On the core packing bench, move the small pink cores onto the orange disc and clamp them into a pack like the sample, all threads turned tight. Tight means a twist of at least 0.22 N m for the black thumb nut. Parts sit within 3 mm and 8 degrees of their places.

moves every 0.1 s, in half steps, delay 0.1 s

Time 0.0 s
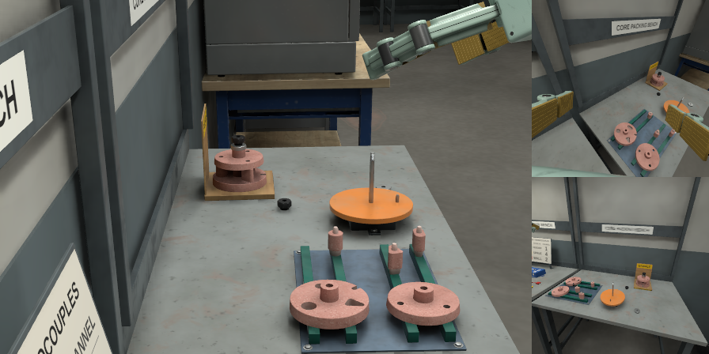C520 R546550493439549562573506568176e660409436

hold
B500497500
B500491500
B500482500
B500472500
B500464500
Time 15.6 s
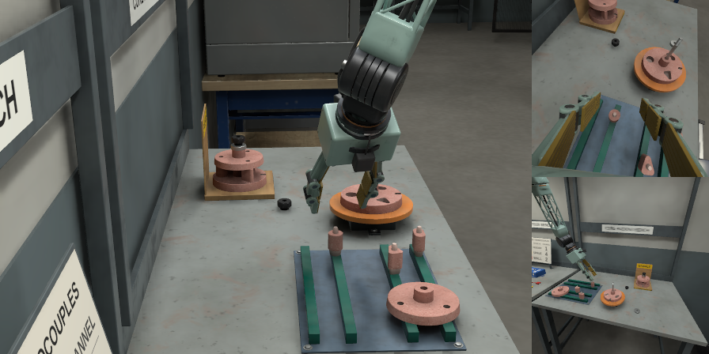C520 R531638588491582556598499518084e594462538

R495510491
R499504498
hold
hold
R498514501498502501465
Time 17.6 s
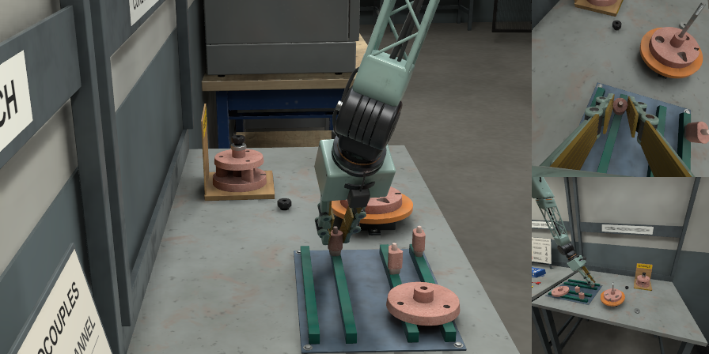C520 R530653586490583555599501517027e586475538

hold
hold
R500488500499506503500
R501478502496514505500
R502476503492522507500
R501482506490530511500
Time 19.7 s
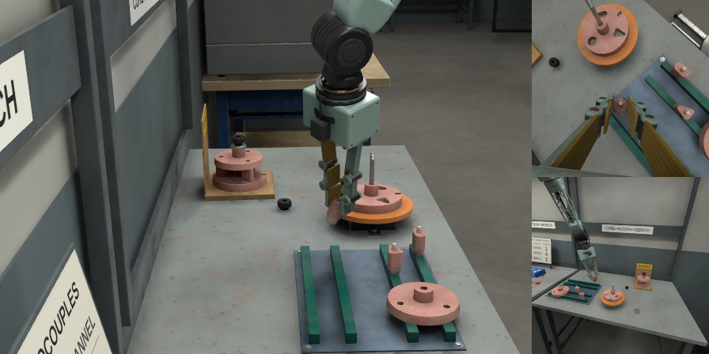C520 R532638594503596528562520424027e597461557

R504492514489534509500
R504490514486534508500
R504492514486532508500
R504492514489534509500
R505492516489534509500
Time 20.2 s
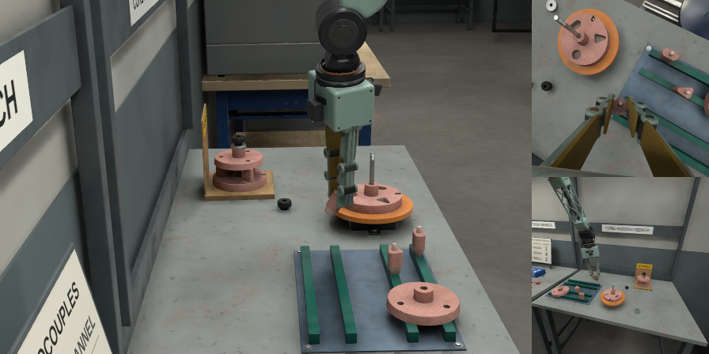C520 R533636598503599515529514405027e601459566

R505492516488534507500
R505494516488534507500
R504494514488534507500
R504494514488534507500
R505494516488534507500
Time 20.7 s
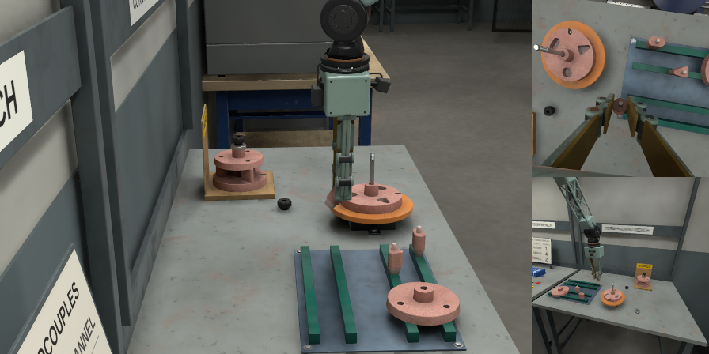C520 R534634601500600506499506400027e604458572

R505496516488534507500
R505496516489534504500
R506496518489534504500
R505498516487534505500
R505498516488536507500
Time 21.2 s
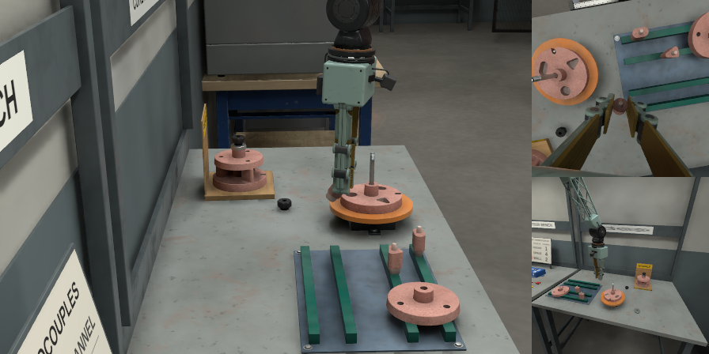C520 R535633606494600496464494407027e608456581

R505498516489534504500
R505498516489534504500
R505498516487534505500
R505498516487534505500
R506498518488536503500
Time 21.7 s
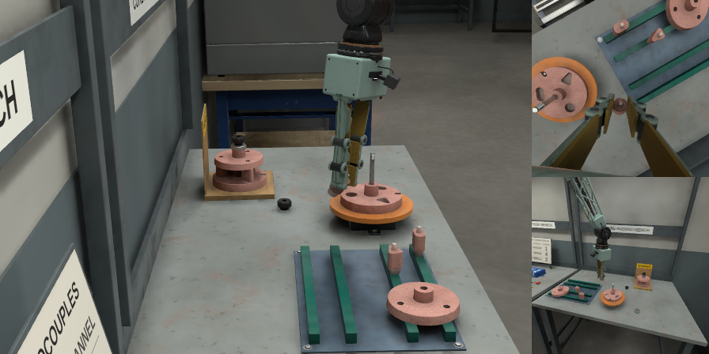C520 R536632610487598488436483425027e612456589

R503498517488534503500
R503498517488534503500
R506500518488534503500
R506500518488534503500
R506500518488534503500
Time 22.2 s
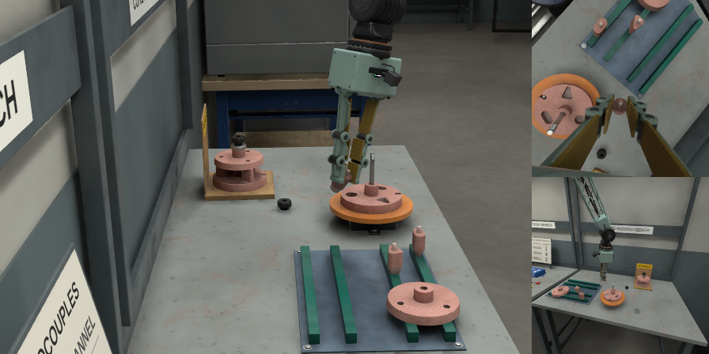C520 R537632615481597482416474453027e616456595

R505500516488534503500
R505502516488534503500
R504502519488534503500
R504500519486534504500
R505502516488534503500
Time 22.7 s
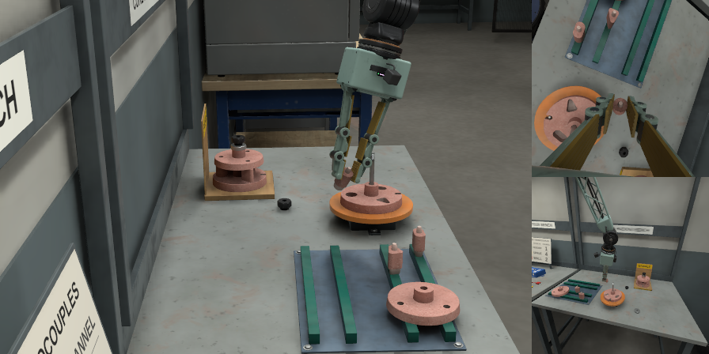C520 R538632619473594479406470483027e618456600

R505502516488534503500
R505502516487534501500
R504502519487534501500
R504502519487534501500
R506502518487534501500
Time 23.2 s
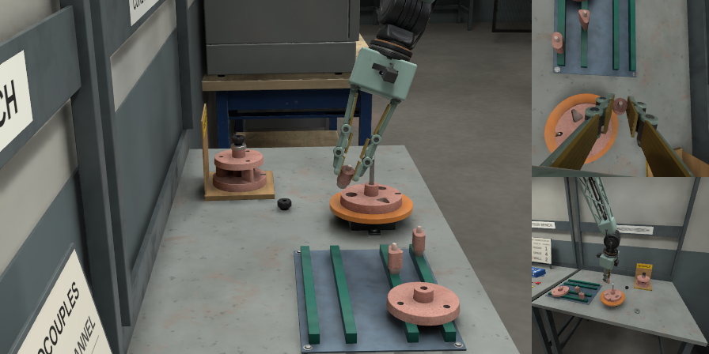C520 R540633624464591478407469521027e622457606

R505504516487534501500
R505504516487534501500
R504504519487534501500
R504504519487534501500
R505506516487534501500
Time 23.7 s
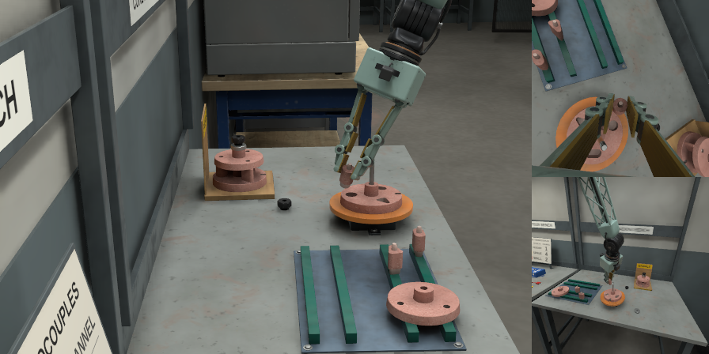C520 R541634629457588479420474554027e624458610

R505504516487534501500
R504504519489534502500
R504506519488534500500
R505508516487534501500
R505506516487534501500
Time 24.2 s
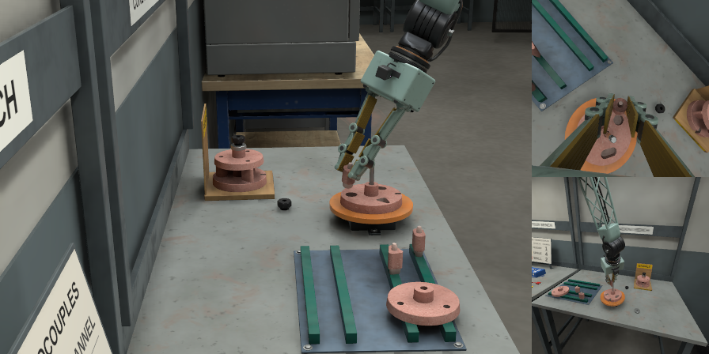C520 R542636634451585483442482579027e626459613

R505508516487534501500
R505510516487534501500
R506510518487534501500
R505510516488534500500
R504510514488530500500
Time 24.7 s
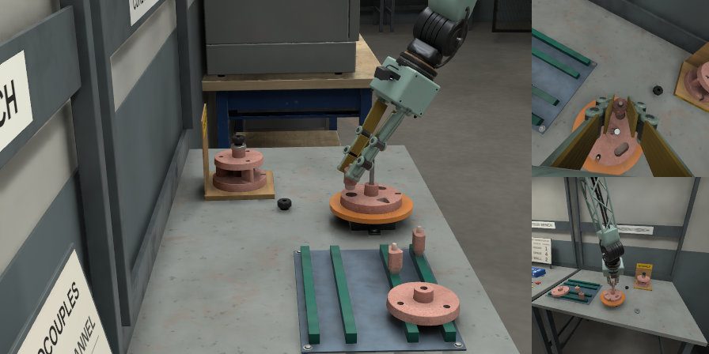C520 R543638638446583488468493594027e626460616

R502510511491524501500
R502506508493518500500
R502504503497512499500
R501502502
R499500503500502500500
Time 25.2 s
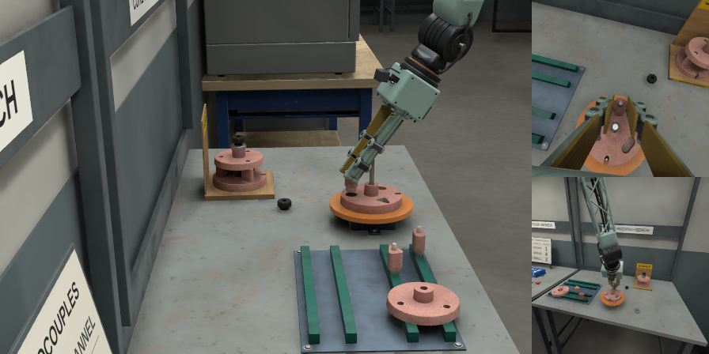C520 R544640640444583493489500599027e626461616

hold
hold
hold
R501502497
R501504497
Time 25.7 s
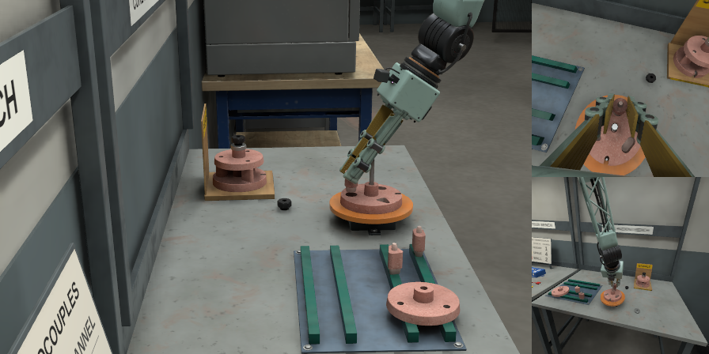C520 R544640640444583493489501599027e626462616

R500508500
R500510500499500498500
R500510500
R500510500
R500510500
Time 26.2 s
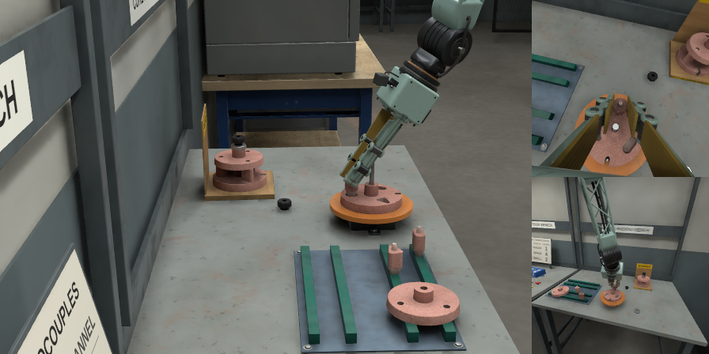C520 R544643640445583493489501599027e625463617

R500510500
R502510499
R502510499
R500506500
hold
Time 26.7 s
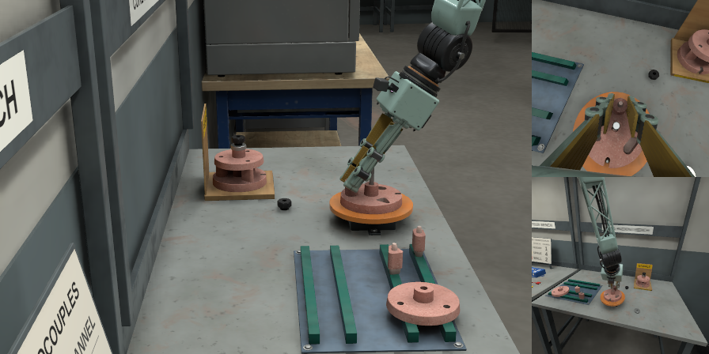C520 R544645640445583493489501599027e624465618

hold
hold
R500500500500500500510
hold
hold
hold
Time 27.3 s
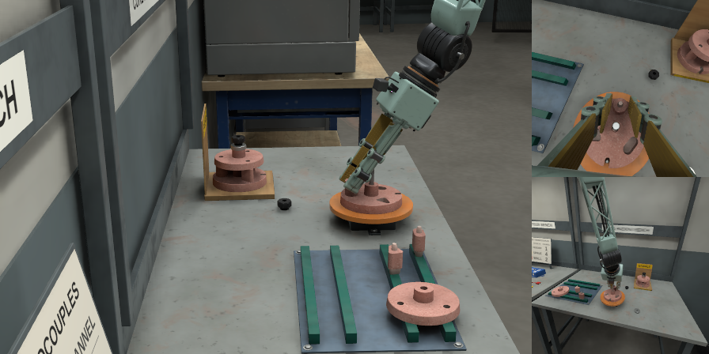C520 R544645640445583493489501599037e624465618

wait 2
R500474500
R502446499
R507422491500502500500
R509416481498502501500
R519424457497502502500
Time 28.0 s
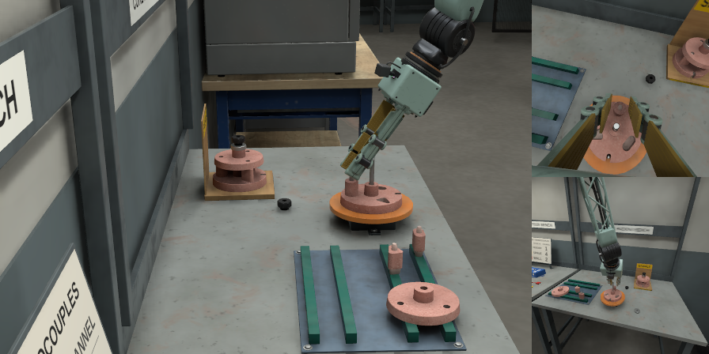C520 R545633639444583494490501600037e630453612

R532440435496502500500
R537466420494502501500
R541488411494502501540
R543510410496502500540
R541522411497502499540
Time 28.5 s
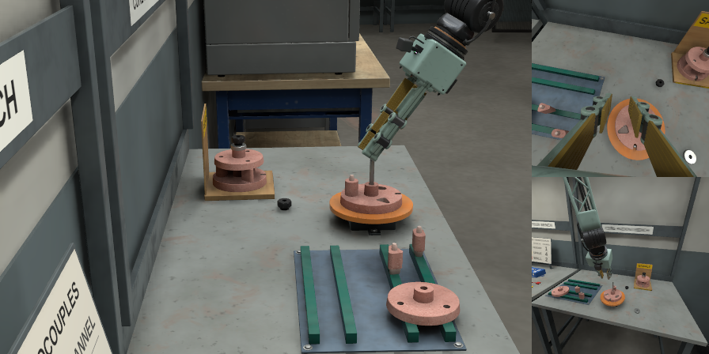C520 R554622620442582493493503600045e634442600

R540532414499502498532
R542538417
R540544418501498495500
R540546421503498494500
R533546430502498496500
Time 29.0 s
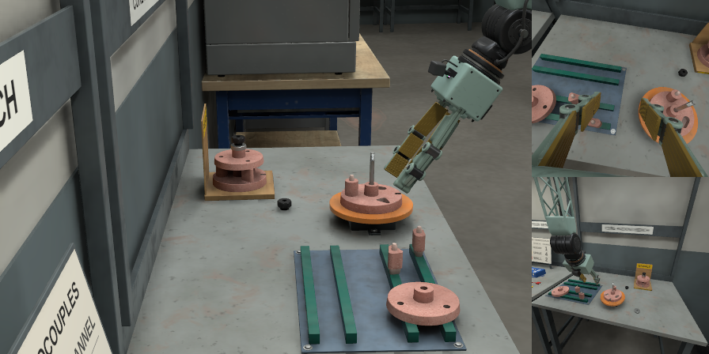C520 R564630600443582496495502600084e628444594

R527544447502496496500
R518534464
R514522476500496496500
R506510490
hold
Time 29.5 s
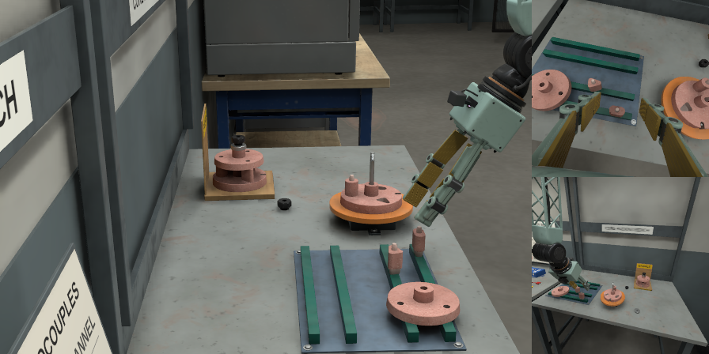C520 R571640587445584497493499600084e617451589

hold
R500500500
hold
hold
R499500498
hold
